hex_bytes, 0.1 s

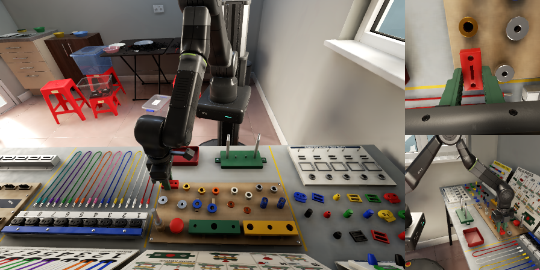R -139 507 360, 0 100 0, -3 0 -100, 25. Base. Camera 1318, -3 64 76, 100 5 0

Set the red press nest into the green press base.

8EF80177F800800800FF8800800800
